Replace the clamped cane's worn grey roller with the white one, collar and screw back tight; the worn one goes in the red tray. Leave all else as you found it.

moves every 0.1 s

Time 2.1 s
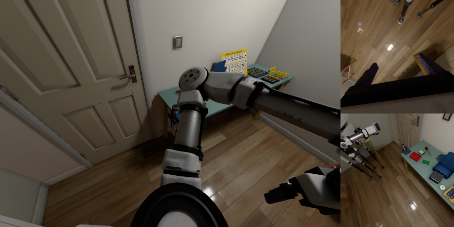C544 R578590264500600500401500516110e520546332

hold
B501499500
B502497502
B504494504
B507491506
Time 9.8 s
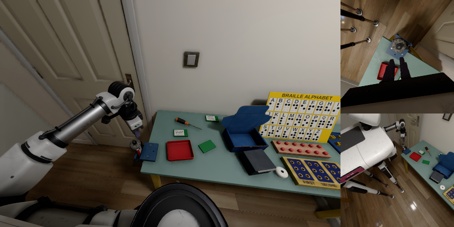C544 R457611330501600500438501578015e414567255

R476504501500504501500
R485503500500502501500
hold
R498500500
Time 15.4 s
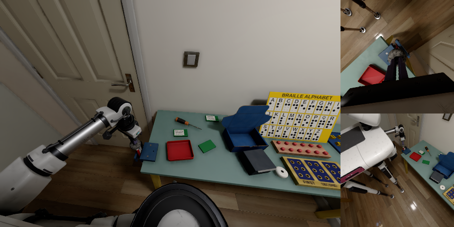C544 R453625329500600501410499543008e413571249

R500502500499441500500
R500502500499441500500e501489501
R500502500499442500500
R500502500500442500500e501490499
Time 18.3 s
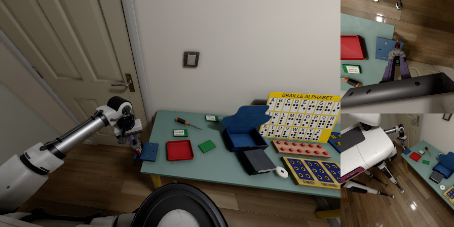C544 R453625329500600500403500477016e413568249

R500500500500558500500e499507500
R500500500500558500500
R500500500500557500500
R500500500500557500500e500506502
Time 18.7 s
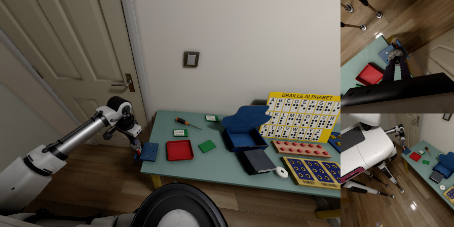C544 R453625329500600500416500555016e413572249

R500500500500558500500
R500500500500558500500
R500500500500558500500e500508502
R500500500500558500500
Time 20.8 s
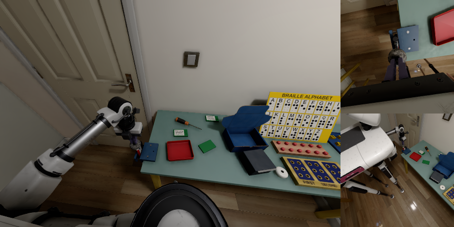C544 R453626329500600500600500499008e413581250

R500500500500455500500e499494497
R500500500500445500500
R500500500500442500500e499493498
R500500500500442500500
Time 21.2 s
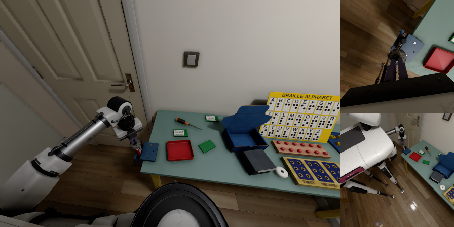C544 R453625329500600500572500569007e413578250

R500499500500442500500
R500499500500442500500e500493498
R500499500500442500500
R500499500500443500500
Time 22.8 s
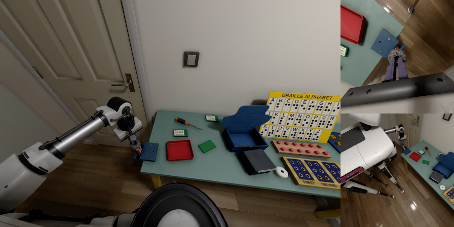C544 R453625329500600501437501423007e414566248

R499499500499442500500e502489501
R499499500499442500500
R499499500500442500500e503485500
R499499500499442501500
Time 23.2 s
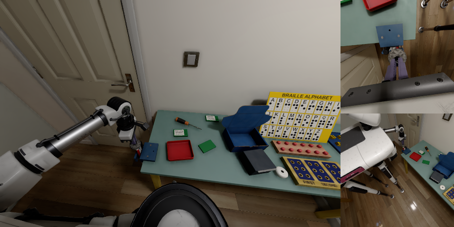C544 R453625329500600501513501401007e414562248

R499499500499446501500
R499499500499465501500
R499499500500486500500
hold
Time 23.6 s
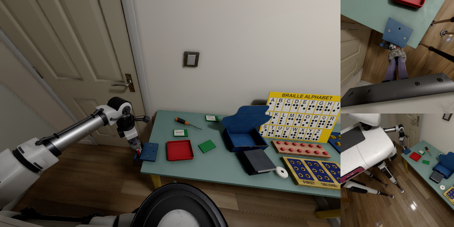C544 R453625329500600501552501415007e415559248

hold
R499499500499501500510
R499499500499502500508
R499499500500504500500
R500499500500509500500
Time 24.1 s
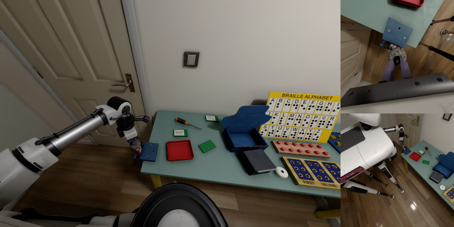C544 R453625329500600501550500414017e415559248

R500500500500526500500e500502501
R500500500500545500500
R500499500500556500500
R501499500500558500500e498511501
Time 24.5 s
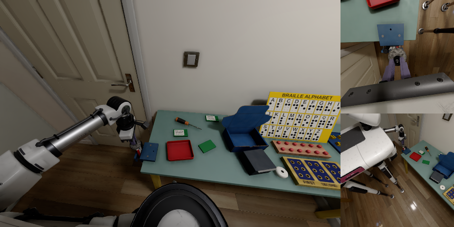C544 R453625329500600500499500400015e414562248

R500499500500558500500
R500500500500558500500
R500500500500557500500e499508502
R500500500500557500500
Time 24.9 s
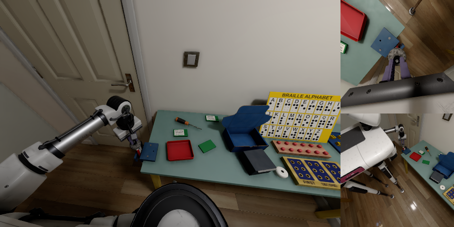C544 R453624329500600500426500432015e414567249

R500500500500558500500
R500500500500558500500e499510501
R500500500500558500500
R500500500500558500500e499507500
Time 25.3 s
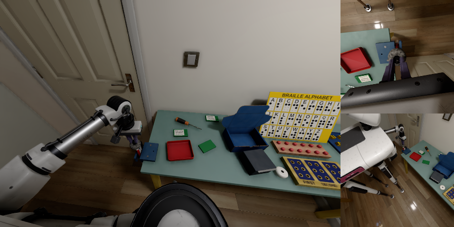C544 R453624329500600500400500507015e413570249

R501500500500558500500
R500500500500557500500
R500500500500557500500e499507499
R500500500500558499500
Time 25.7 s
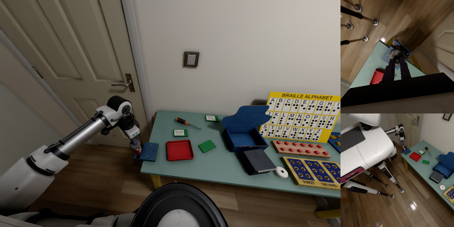C544 R453624329500600500437500577015e413574250

R500500500500558500500e499506499
R500500500500558500500
R500500500500558500500e499505499
R500501500500558499500
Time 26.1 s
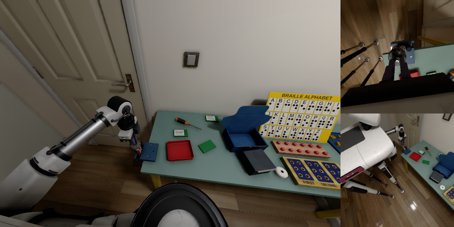C544 R453625329500600500514500599015e413577250

R500500500500557500500
R500500500500557500500e499504500
R500500500500558500500
R500501500500558499500
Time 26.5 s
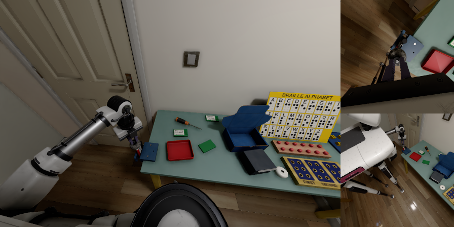C544 R453624329500600500581500558015e413578250

R500501500500558499500e500507500
R500502500500554500500
R500501500500535500500
R500500500500514500500
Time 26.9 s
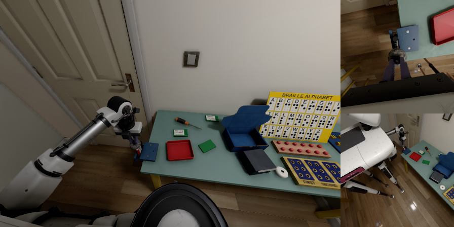C544 R453625329500600500600500492015e413581251

R500500500
hold
R500500500500500500485
R500500500500499500500
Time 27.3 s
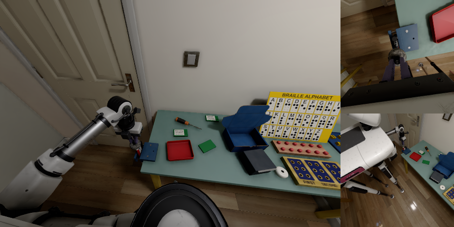C544 R453625329500600500599500490013e413581251

R500500500500498500500
R500501500500496500500e500496499
R500501500500492500500
R500501500500474500500
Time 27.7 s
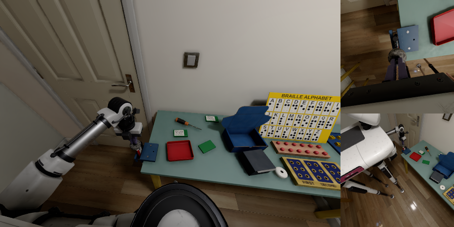C544 R453626329500600500600500499007e413581251

R500501500500455500500e500499500
R500501500500444500500
R500501500500442500500e500493499
R500501500500442500500
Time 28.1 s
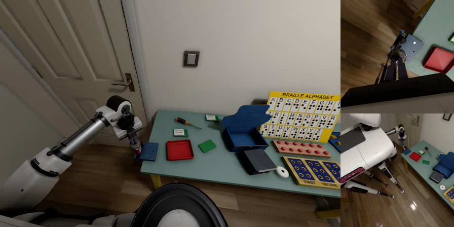C544 R453624329500600500572500569007e413579250

R500501500500442501500
R500500500500442501500e500495500
R500500500500442501500
R500500500500443500500e501492501
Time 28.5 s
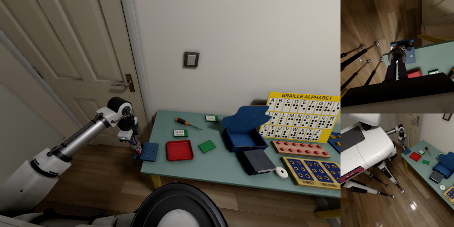C544 R453625329500600501499499600007e413578250

R500500500499443500500
R500500500499442500500e500490499
R500500500499442500500
R500500500499442500500
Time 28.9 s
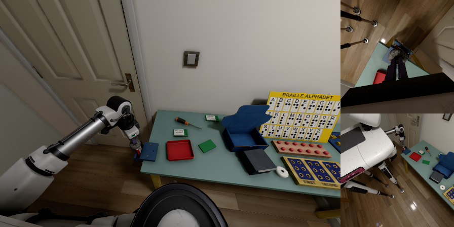C544 R453624329500600500427500568007e413574249

R500500500499442500500e500492500
R500500500499442500500
R500500500500442500500e501490500
R500500500499443500500
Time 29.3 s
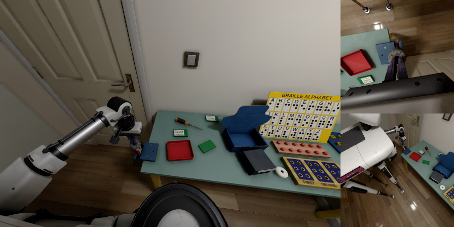C544 R453625329500600501400500493007e413572249

R500500500499443500500e501490501
R500500500500442500500
R500500500500442500500e501489498
R500500500500442500500
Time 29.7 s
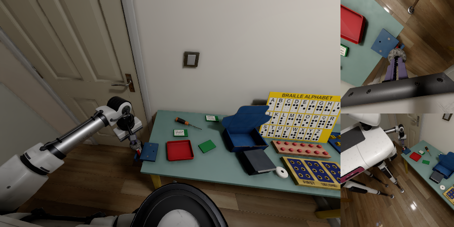C544 R453625329500600500437500423007e413568249

R500500500500442500500e502488500
R500500500499442500500
R500500500499443500500
R500500500499443500500e502488501
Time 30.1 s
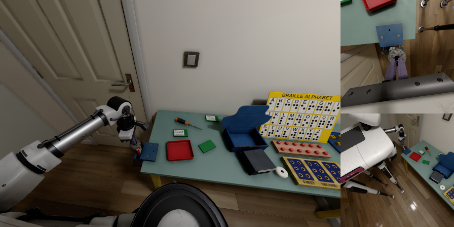C544 R453625329500600500513500401007e414564248

R500500500500446500500
R500500500500464500500
hold
hold
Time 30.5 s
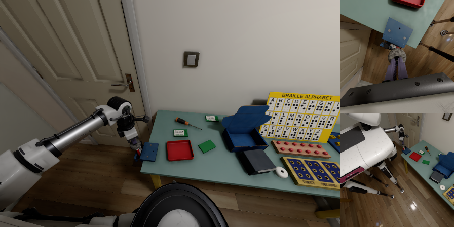C544 R453625329500600501552500415007e414561248

hold
R500500500499501500510
R500500500499502500508
R500500500500503500500
R500500500500508500500
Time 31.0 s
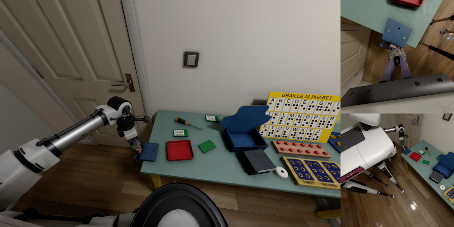C544 R453625329500600500549500413015e414561248

R500499500500526500500e499503499
R500499500500545500500
R500499500500555500500
R500500500500558500500e498510500
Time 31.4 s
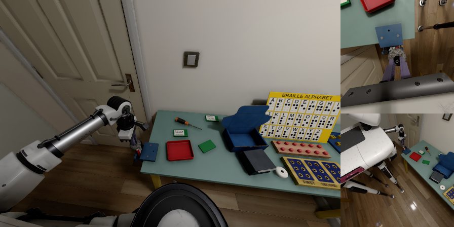C544 R453625329500600500489500401015e414564249

R500500500500558500500
R500500500500558500500
R500500501500558500500e499509502
R500500500500558500500
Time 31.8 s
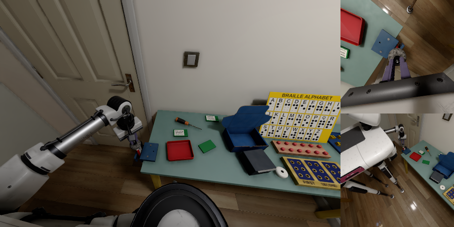C544 R453625329500600500420500440015e413568249

R500500500500557500500
R500500500500557500500e499508500
R500500500500558500500
R500500500500558500500e499508500
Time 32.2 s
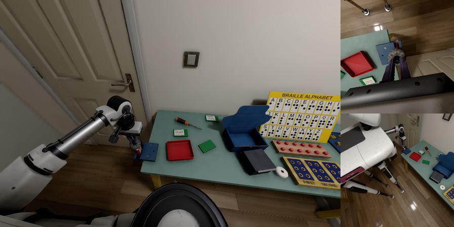C544 R453624329500600500402500518015e413572249

R500500500500558500500
R500500500500558500500e499506499
R500500500500558499500
R500500500500557500500e500506501
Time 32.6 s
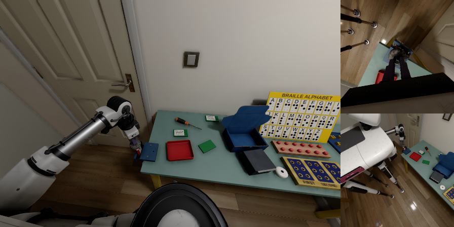C544 R453624329500600500445500584015e413575250

R500500500500557500500
R500500500500558500500e500506502
R500500500500558500500
R500500500500558500500e499503500
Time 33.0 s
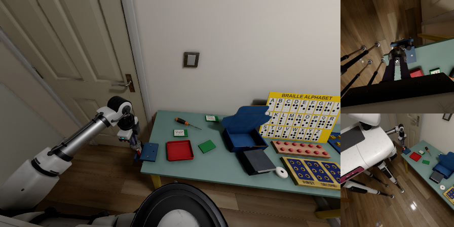C544 R453625329500600500523500597015e413578250

R500500500500558499500
R500500500500558499500
R500500500500557500500e500505501
R500501500501557500500
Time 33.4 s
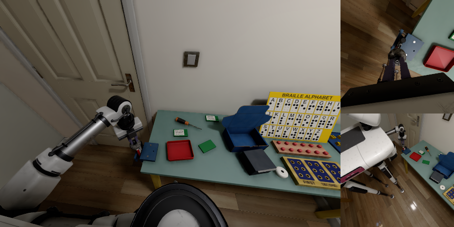C544 R453624329500600500587500550015e413580250

R500501500500558500500e500504501
R500502500500554500500
R500501500500535500500
hold
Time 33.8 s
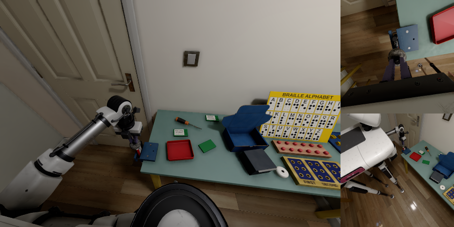C544 R453624329500600500600500491015e413582251

R500500500500503500500
hold
hold
R500500500500499500485
R500500500500498500500
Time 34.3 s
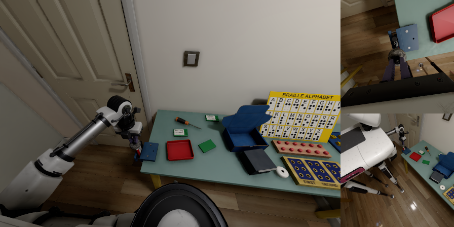C544 R453624329500600500599500490015e413582251

R500500500500496500500e500497499
R500500500500491500500e500496499
R500500500500474500500
R500501500500455500500e500496500
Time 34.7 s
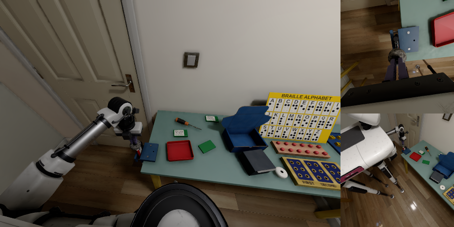C544 R453626329500600500600500507007e413582251

R500501500500445500500
R500501500500442500500e500494499
R500501500500442500500
R500501500500442500500e500494499
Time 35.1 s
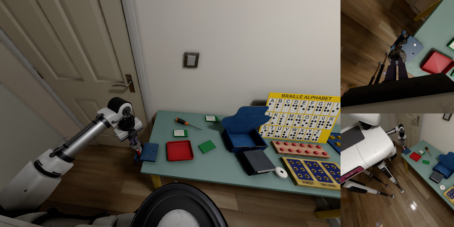C544 R453626329500600500565500576007e413581250

R500501500500442500500
R500501500500442500500e500495500
R500501500500443500500
R500501500500443500500e501493501
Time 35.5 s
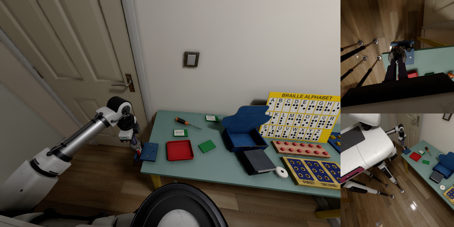C544 R453625329500600501489499599007e413578250

R500501500499442500500
R500501500499442500500e500490499
R500500500499442500500
R500500500499442500500
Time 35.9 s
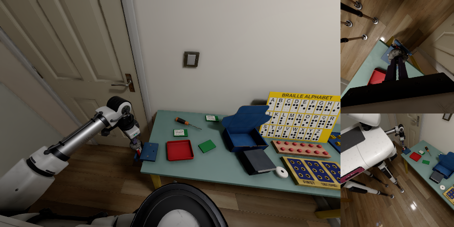C544 R453624329500600501420500560007e413574249

R500500501499442500500e500494501
R500500501500442500500
R500500501500443500500e501491501
R500500501500443500500
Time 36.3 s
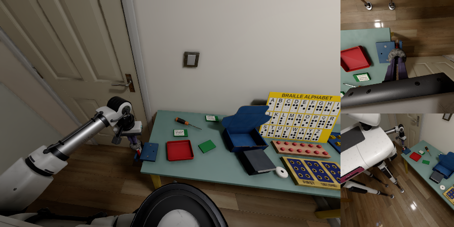C544 R453625329500600500401500483007e413572249

R500500501500442500500e501488499
R499500501500442500500
R499500500500442500500
R499500500500442500500e502489500
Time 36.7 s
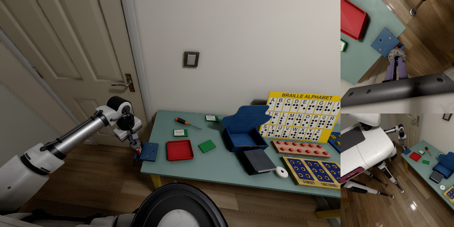C544 R453625329500600500445501417007e413568249

R499500500499442500500
R499500500499442500500
R499500500499442501500e501489500
R499500500499446501500
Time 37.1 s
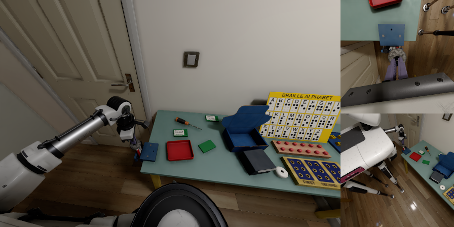C544 R453625329500600500523500403007e414564248

R499500500500465501500
R499500500500486500500
hold
hold
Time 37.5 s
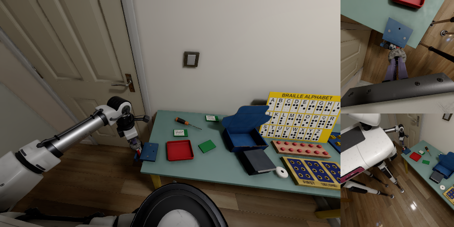C544 R453625329500600500552500415007e414563248

R499500500500501500510
R499500500500502500508
R499500500500504500500
R499500500500509500500e501497501
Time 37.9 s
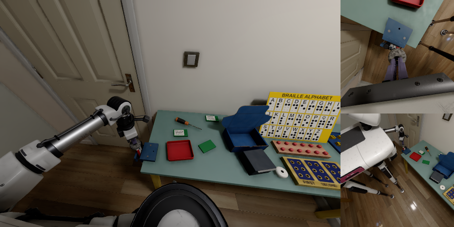C544 R453625329500600500550500413008e414563248

R499500500500526500500
R500499500500545500500
R501499500500556500500
R500499500500558500500e499509502
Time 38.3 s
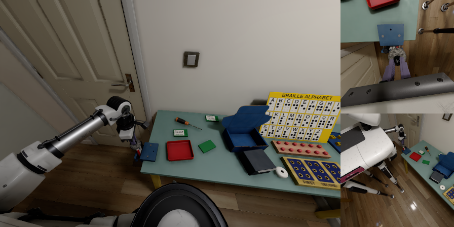C544 R453625329500600500499500400015e414566249

R500500500500558500500
R500500500500557500500
R501500500500558500500e499508501
R500500500500558500500
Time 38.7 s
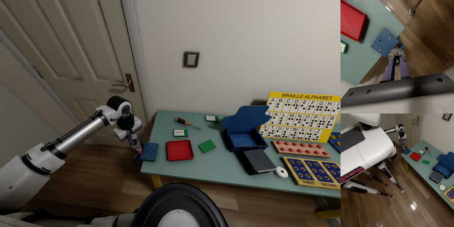C544 R453624329500600500426500432015e413570249

R500500500500558500500
R500500500500557500500e499508500
R500500500500557500500
R500500500500558500500
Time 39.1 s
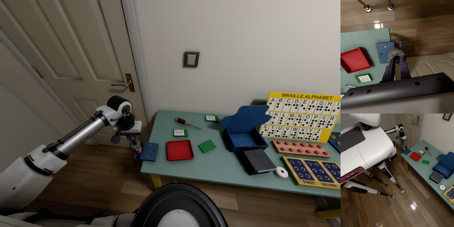C544 R453624329500600500400500507015e413573249

R500500500500558500500e500508502
R500500500500558500500
R500500500500558500500e500504501
R500500500500558499500
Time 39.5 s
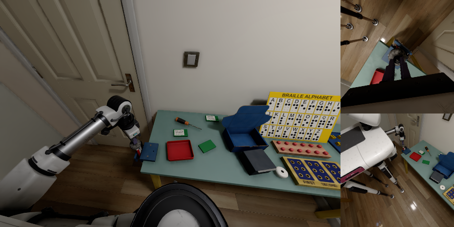C544 R453624329500600500437500578015e413576250

R500500500500557499500
R500500500500557500500e500507501
R500500500500558500500e499502500
R500500500500558500500
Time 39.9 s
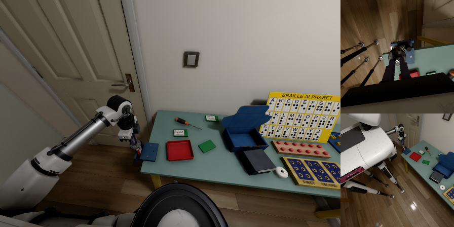C544 R453624329500600500513500599015e413578250

R500500500500558500500
R500500500501558499500e501505501
R500501500500558499500
R500501500500557500500
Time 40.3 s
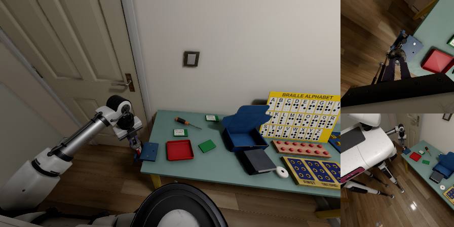C544 R453624329500600500581500558015e413580250

R500501500500558500500e500505500
R500501500501554500500
R500501500500535500500
R500502500500514500500
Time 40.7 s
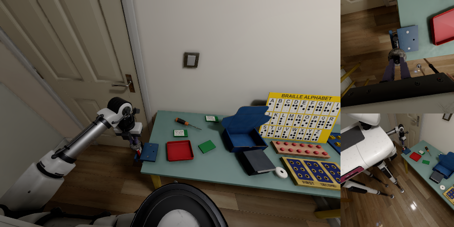C544 R453626329500600500600500492015e413584251

hold
hold
R500499500500499500485
R500499500500498500500
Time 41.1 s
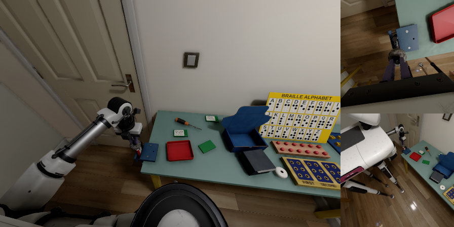C544 R453626329500600500600500491015e413584251

R500500500500496500500
R500500500500492500500e499493498
R500500500500474500500e499477497
R500500500500455500500e500475497
